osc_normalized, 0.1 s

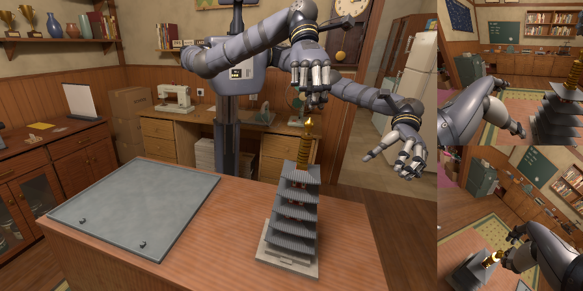R 739 -58 460, 13 0 -99, 92 -37 12, 37, tips 15 21 124, 24 72 126, 6 73 125, -10 41 65, -21 39 59. L 786 145 293, 3 -70 -71, -93 24 -28, 96, tips 15 12 123, 21 -106 124, 4 -106 125, -13 -107 122, -28 -104 102. Base. Camera 1151 -387 580, -88 23 -42, 26 97 -1

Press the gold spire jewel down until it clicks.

[-0.003, 0.002, 0.016, 0.000, 0.000, 0.000, 0.25, 0.000, 0.000, 0.000, 0.000, 0.000, 0.000, 0.000, 0.000, 0.000, 0.000, 0.000, 0.000, 0.000, 0.000, 0.000, 0.000, 0.000, 0.000, 0.000, 0.000, 0.000, -1.00, 0.000, 0.000, 0.000, 0.000, 0.000, 0.000, 0.000, 0.000, 0.000, 0.000, 0.000, 0.000, 0.000, 0.000, 0.000, 0.000, 0.000, 0.000]
